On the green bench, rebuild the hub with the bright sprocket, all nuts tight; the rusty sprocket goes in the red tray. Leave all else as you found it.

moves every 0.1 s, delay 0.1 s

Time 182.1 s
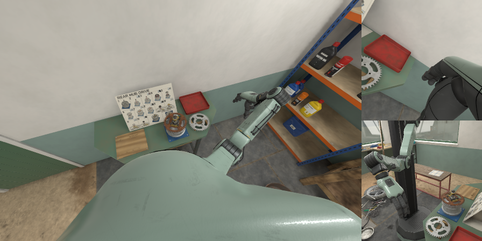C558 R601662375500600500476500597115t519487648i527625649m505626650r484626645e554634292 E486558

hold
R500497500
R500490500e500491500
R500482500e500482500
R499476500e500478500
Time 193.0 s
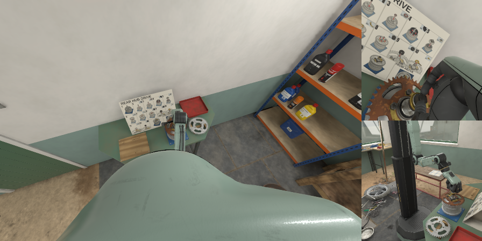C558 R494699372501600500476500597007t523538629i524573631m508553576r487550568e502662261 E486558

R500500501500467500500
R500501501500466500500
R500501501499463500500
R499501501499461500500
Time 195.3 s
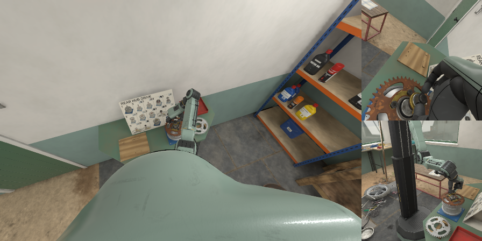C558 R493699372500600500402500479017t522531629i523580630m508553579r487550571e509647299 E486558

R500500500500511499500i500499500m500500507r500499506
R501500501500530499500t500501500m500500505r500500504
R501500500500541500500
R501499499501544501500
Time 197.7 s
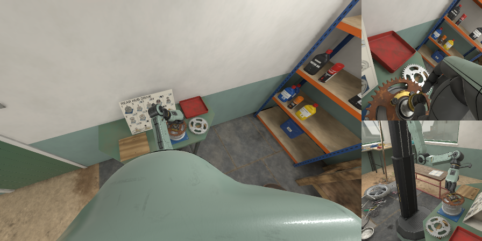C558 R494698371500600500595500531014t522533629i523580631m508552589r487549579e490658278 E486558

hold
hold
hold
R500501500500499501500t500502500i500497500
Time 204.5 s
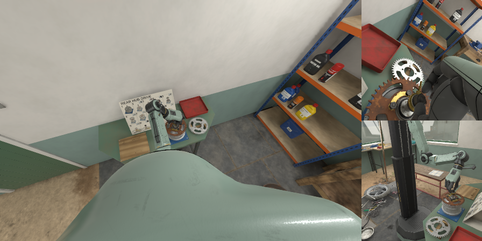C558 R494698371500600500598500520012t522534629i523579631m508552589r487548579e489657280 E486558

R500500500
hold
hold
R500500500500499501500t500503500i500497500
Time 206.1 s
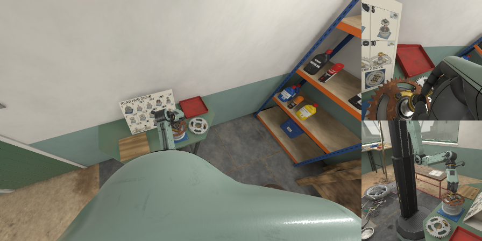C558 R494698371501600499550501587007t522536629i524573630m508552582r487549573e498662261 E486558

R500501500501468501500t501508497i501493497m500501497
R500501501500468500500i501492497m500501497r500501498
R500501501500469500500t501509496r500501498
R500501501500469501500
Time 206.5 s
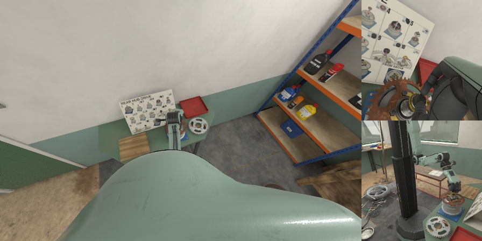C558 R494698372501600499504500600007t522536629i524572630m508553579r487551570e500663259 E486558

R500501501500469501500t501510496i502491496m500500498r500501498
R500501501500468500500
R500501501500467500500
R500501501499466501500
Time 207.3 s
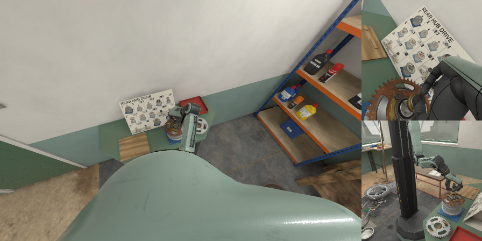C558 R494698373501600501415500552007t522536629i525572631m508553576r487552568e507657280 E486558

R499501501498456500500
R499501500499455500500
R500501500499462500500
R500501501499479500500
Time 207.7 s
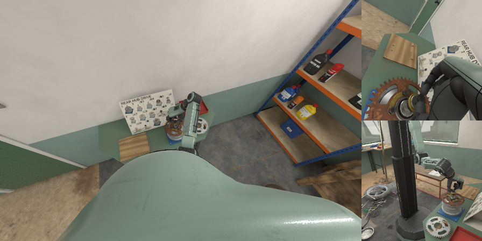C558 R493698372500600502401500489007t523537629i525572631m508553576r487552568e509648297 E486558

hold
hold
R500500500500500500500
hold
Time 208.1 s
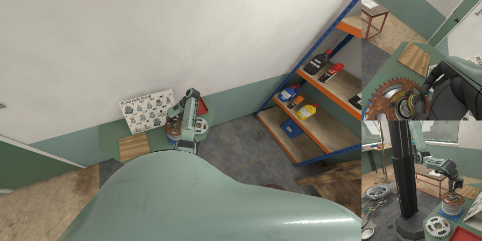C558 R493697373500600501402500478007t523536629i525572631m508553576r487552568e509647299 E486558

hold
hold
Ri501492497m500501499r500500499
R500501501499501500500t500505498i500496498
R501501501499502500500t500499500i500500499m500499500r500500501
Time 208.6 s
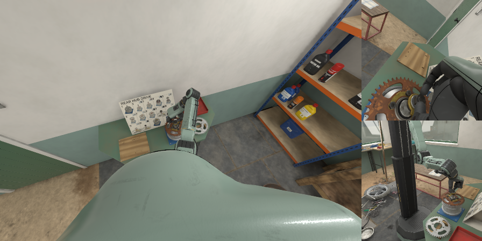C558 R493697372500600501402500478008t523536629i525572631m508554576r487552567e509647299 E486558

R501501501499503500500i500501500m500499501r500500501
R501501501500507500500
R501501501500522500500t500498500i500501500
R501501500500538500500t500497500i500502500
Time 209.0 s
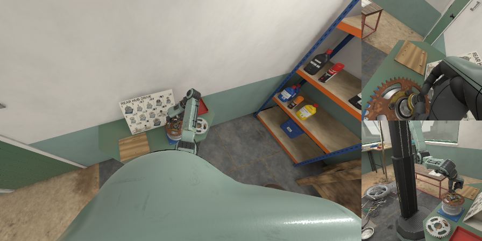C558 R493698372500600500400500495009t523535629i524574630m508553577r487552568e510650295 E486558

R501500499500544500500t500496500i500504500
R501500498501545500500t500498500i500504500
R501500499501543500500
R501500500500540500500t500501500i499502500m500499506r500498505
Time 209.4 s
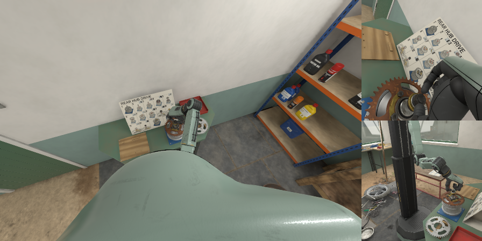C558 R494698373500600500419500558014t523532629i524578630m508553577r487552568e507658277 E486558

R501500500500538500500i499501500m500500507r500499506
R500501499501535499500t500501500m500500507r500499506
R500501499501533499500m500500507r500499506
R500500499501532500500r500498505
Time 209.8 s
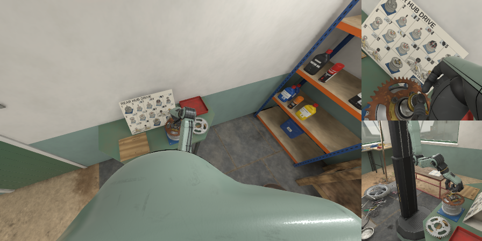C558 R494698372500600499461501592013t523533629i524579630m508553585r487550576e503662264 E486558

R500500499501531500500m500500504
R500500499500531499500
R499500499500531499500r500500501
R499501499500531499500
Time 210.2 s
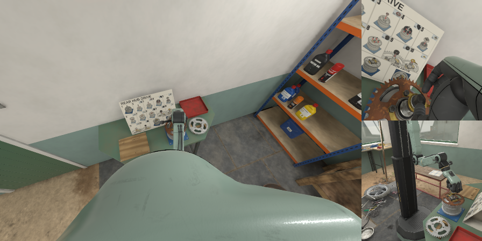C558 R495698372500600500508500600013t523534629i523579630m508553589r487548579e500663259 E486558

R500501499500531499500
R500500499500531500500
R499500499500532500500
R499500499499534500500
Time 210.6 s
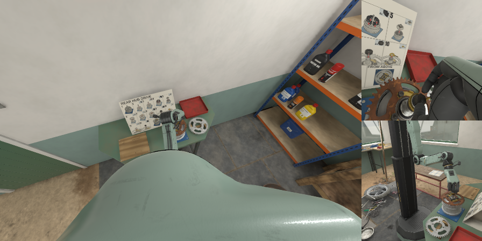C558 R495698371500600500554500584013t523534629i523579630m508553589r487548580e497662261 E486558

R499500500499536500500
R499500500499538499500
R498500500499541499500
R498500499499539500500
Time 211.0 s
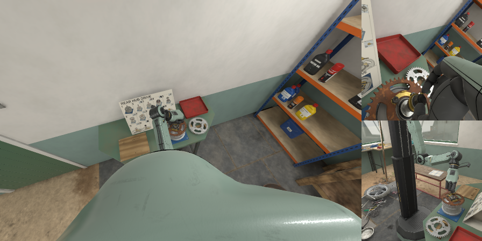C558 R494698371500600500591500540013t523534629i523579630m508553589r487548580e492659274 E486558

R499500499499524500500
R500500500499508500500
hold
hold
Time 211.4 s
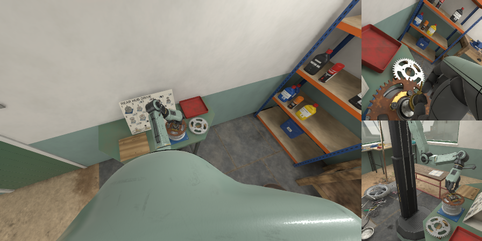C558 R494698371500600500598500520013t523534629i523579630m508553589r487548580e489657280 E486558

hold
hold
R500500500500499500500t500504500i500497500
R500500500500498500500t500505500i500495500
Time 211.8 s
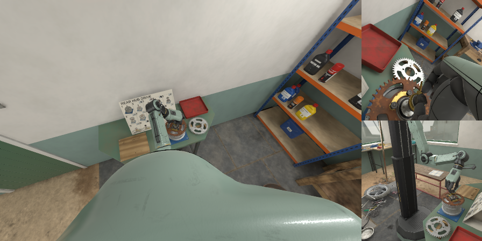C558 R494698371500600500598500520012t523534629i523578630m508553589r487548580e490657279 E486558

R500500499500498500500
R500500500500497500500i501495500
R500500500500496500500t499497499i500498500
R500500500500492500500t500500498i501497498m500500499r500500499
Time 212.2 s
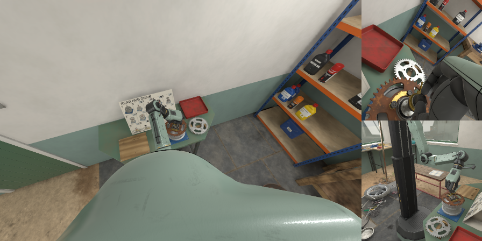C558 R494698371500600500597500525007t522537629i524574631m508553589r487548580e490657278 E486558

R500500501500478500500t500501498m500500497r500500497
R501500501500465500500t500503499i500497498m500500496r500500496
R501500500500461500500m500500496
R501500500500462500500t500504499i500496500m500500496r500501497
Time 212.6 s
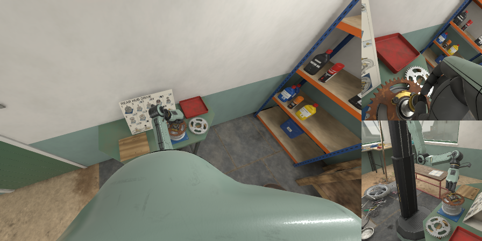C558 R494698371500600499576500565007t523537628i524573629m508553585r487548576e494661268 E486558

R501501500501464500500i501496499m500500497r500501497
R501501500501466500500t500505498i501495499m500500497r500501497
R500501500500468501500t500506497i501494498m500500497r500501497
R500501501500468501500t500507497m500500497
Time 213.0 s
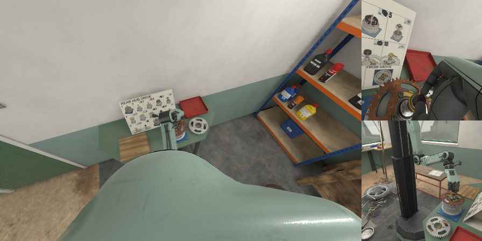C558 R494697372501600499534501594007t522537629i524573630m508553581r487550572e499663260 E486558

R500501501500468500500t500508497i501493498r500501498
R501501501501469500500i501493497m500501498r500501498
R501502501500469501500t501509496i502492497m500501498r500501498
R501502501500469501500
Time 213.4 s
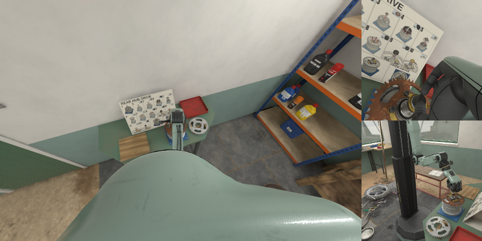C558 R494697372501600500486500599007t522537629i524572630m508554578r487551570e501663260 E486558

R500502501500468500500m500500498r500500498
R500502501499467500500
R500502501499465500500
R500502501499463501500
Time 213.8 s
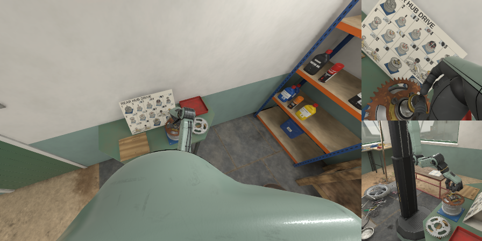C558 R494697373501600501440500580007t523537629i525572630m508554576r487551568e504661269 E486558

R500502501499462501500
R500502501499460500500
R499502501499457500500
R500502501499456500500
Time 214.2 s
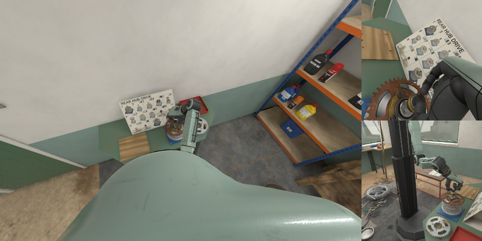C558 R493697373501600501405501530007t523536629i525572630m508554576r487551568e508655285 E486558

R500502501499455500500
R500501501499462500500
R500501501499479501500
hold
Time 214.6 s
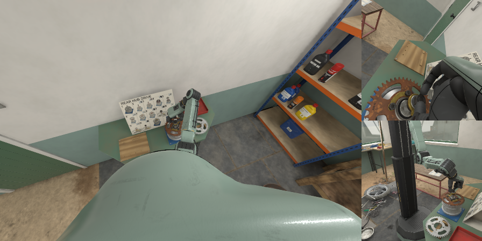C558 R493697372500600501402500479007t523537629i525572630m508554576r487551568e509647299 E486558

hold
R500500500500500500500
hold
hold
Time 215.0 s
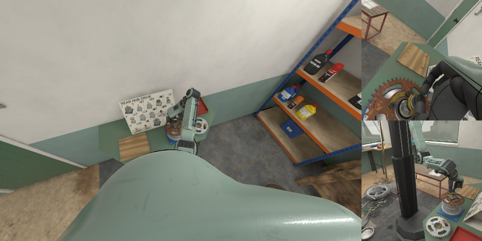C558 R493697372499600501402500478007t523537629i525572630m508554576r487551568e509647299 E486558

hold
Ri500493497
R500501501500501500500t500504498i500497499
R500502501499502499500t501500500i501500500
R500502501499503499500t500499500i500501500
R501502501500506500500i500501500
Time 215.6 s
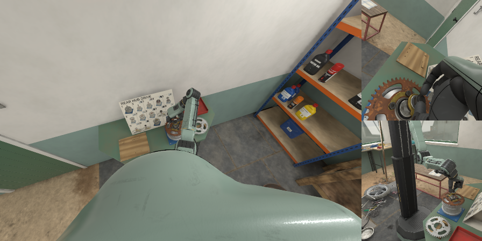C558 R493697373500600501402500480007t523537629i525572630m508554576r487551568e509647299 E486558

R501501501500522500500t500498500i500502500
R501500500500538500500t500498500i500502500
R501500498500544500500t500497500i500504500
R501500498500545500500t500498500
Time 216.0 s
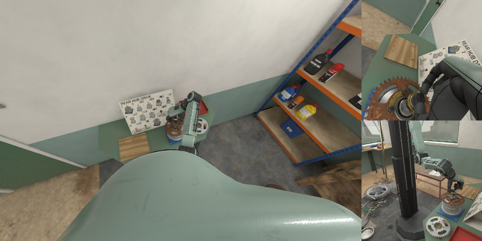C558 R494698372500600500402501520011t523534629i525575630m508554576r487551568e508654285 E486558

R501500500501543500500m500500501r500499501
R501500500501540500500t500501500i499501500m500499506r500498506
R501500500501538500500m500500507
R500500499501536500500t499501500i498501500m500500507r500499507
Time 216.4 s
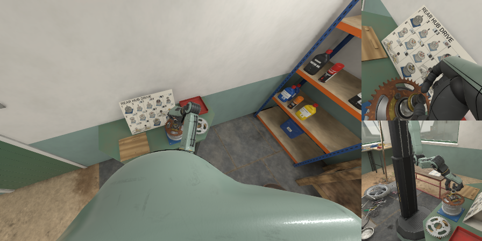C558 R494698372500600499433500575013t523533629i525578630m508553580r487549571e505661269 E486558

R500500498500534499500m499500507r500499506
R500500499500533499500r500499505
R500500500501532499500m500500504r500500503
R500501499501531499500m500500502
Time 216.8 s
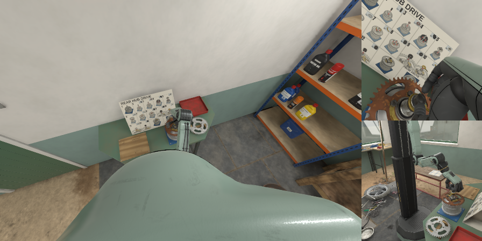C558 R495697372500600499480501598013t522534629i523579630m508553588r487548579e501663260 E486558

R500500499500531500500
R499500499500531500500
R499500499500531499500
R500501499500531499500
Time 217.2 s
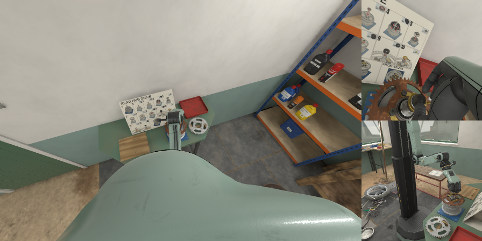C558 R494697372500600500527500596013t522534629i523579631m508553589r487549579e499663259 E486558

R499500500500532499500
R499500500499534500500
R499500499499536500500
R499500499499538499500
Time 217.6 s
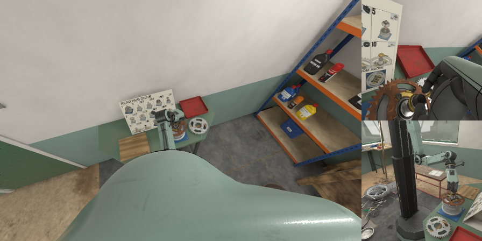C558 R495698371499600500571500571013t522534629i523579631m508553589r487549579e495661267 E486558

R498500500499541499500
R498500500499538500500
R499500500499522500500
R500500500499507500500
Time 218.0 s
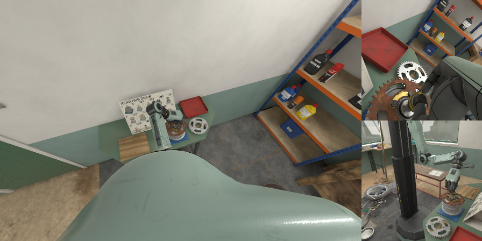C558 R494698371500600500597500522013t522534629i523579631m508553589r487549579e490657279 E486558

hold
hold
hold
R500500500
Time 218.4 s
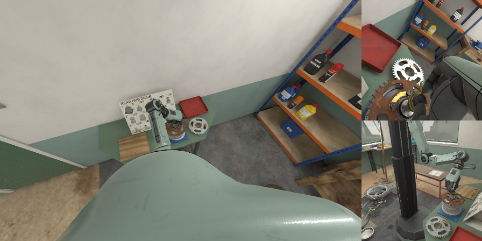C558 R494698371500600500598500520013t522534629i523579631m508553589r487549579e489657280 E486558

R500500500500499500500t500504500i500496500
R500500500500498500500t500505500i500495500
R500500499500498500500i500495500
R500500499500497500500i501495500
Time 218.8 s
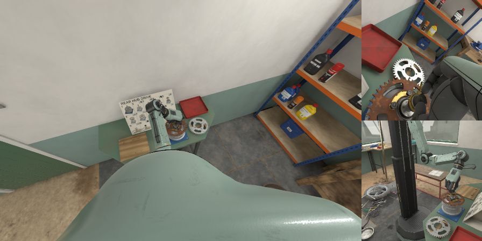C558 R494697371500600500598500522008t522537629i524575631m508553589r487549579e490657279 E486558

R500500500500496500500t500497500i500498500
R501501501500492500500t500500498i500497498m500500499
R501501501500478500500m500500496r500500497
R500500500500465500500i501497498r500500496
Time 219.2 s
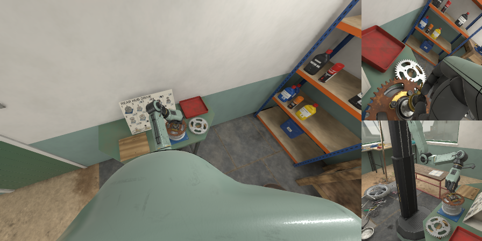C558 R494698371500600499594500533008t522536628i524573630m508553589r487549579e491659275 E486558

R500500500500461500500t501504499i501496499m500500496
R501500500501462500500i501495499m500500496r500500497
R501500501501464501500t500505498m500500496r500501497
R500501501500466501500t500506498i501494498m500500497r500501497
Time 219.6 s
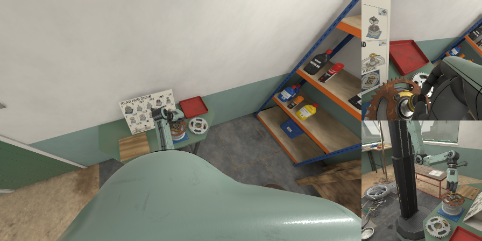C558 R494697372501600499561500579007t523536629i524573630m508553583r487549575e497662263 E486558

R500501501501468500500t500507497m500500497r500501497
R500501501501469500500t501508497i501493497r500501497
R500501501500469500500t501509497i501492497m500501497
R500501501500468501500t501509496r500501498
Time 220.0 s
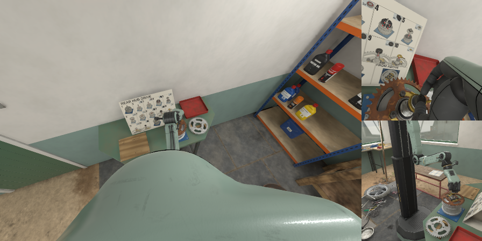C558 R494697372501600500516500599007t522537629i524572630m508553580r487550571e500663259 E486558

R500501501500468501500
R500501501500469500500t501510496m500500498r500501498
R500501501500468500500
R500501501500467501500
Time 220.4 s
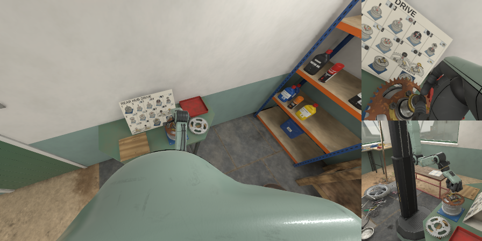C558 R494697372501600500468500595007t522536629i524572631m508554577r487551568e502662263 E486558

R500501501499466501500
R500501501499463500500
R500501501499461500500
R500501501499460500500
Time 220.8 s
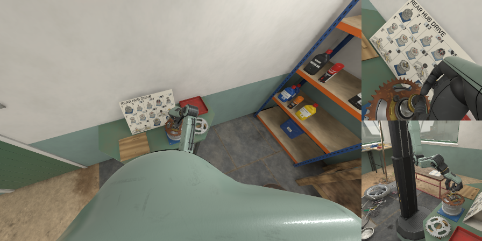C558 R494697372501600501424500564007t522537629i524572631m508554576r487552568e506659276 E486558

R499501501499458500500
R499501501499456501500
R499501501499455501500
R499501501499462500500
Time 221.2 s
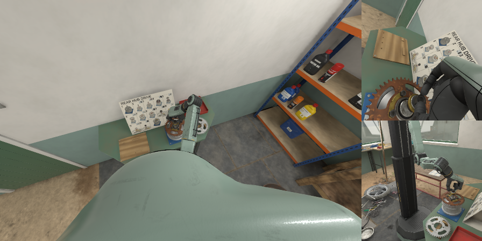C558 R493697373500600501400500505007t523537629i524572631m508554576r487552568e509650294 E486558

R500501501499480500500
R500501501499494500500
hold
hold
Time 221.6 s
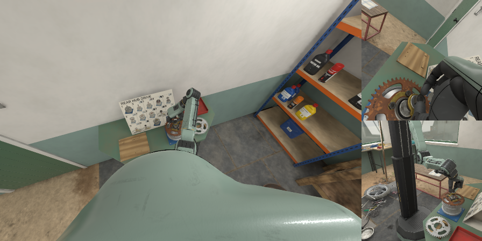C558 R493697372499600501402500478007t523537629i524572631m508554576r487552568e509647299 E486558

R500501501499501499500t500506497i501495498
R500501501499502499500t500501500i500499500
R500501501499503500500t500499500i500501500
R501501501500507500500
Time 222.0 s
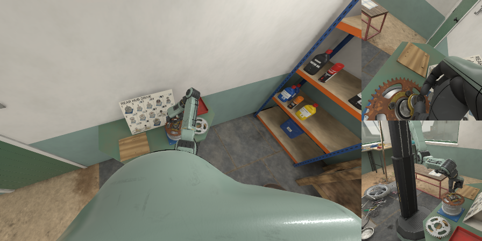C558 R493697372500600501402500480008t523536629i524572630m508554576r487552568e509647299 E486558

R501501501500522499500t500498500i500502500
R501501500499538500500
R501500499500545500500t500496500i499504500
R502499499500545500500t500498500i499504500
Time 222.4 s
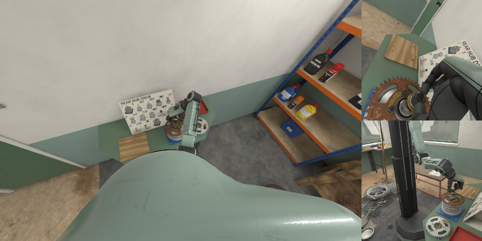C558 R494698372500600500402500520011t523534629i524575631m508554576r487552568e508655285 E486558

R501500499500543500500t500498500
R501501499501540500500t500501500i500502500m500499505r500498505
R501501500501538500500m500500507r500499506
R500500499500536500500t499501500m500500507r500499506
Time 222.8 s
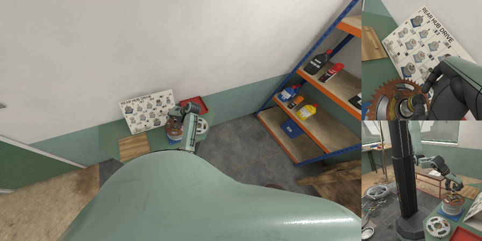C558 R494697372500600500433500574014t523533629i523579631m508553579r487550571e505661269 E486558

R500500499500535499500m500500507r500499506
R500500499501534499500m500499506r500498505
R500500499501532500500t500501500r500499504
R500500499500531500500m500500502
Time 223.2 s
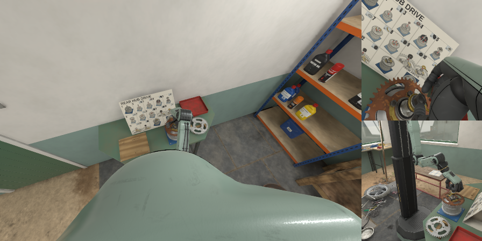C558 R494697372500600500480500598013t522533629i524579631m508552588r487548578e501663260 E486558

R500500500500531499500
R500500499500531499500m500500501
R499500499500531499500
R499500499500531499500
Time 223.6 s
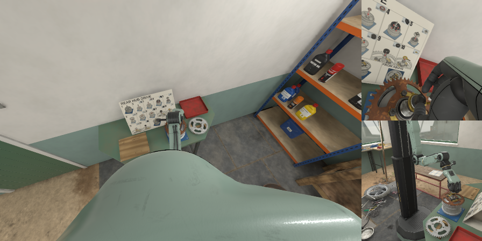C558 R495697372500600500527500596012t522534629i524579631m508552589r487549579e499663259 E486558

R499500499500532500500
R499501500500535500500
R499501500499537499500
R499500500499538499500
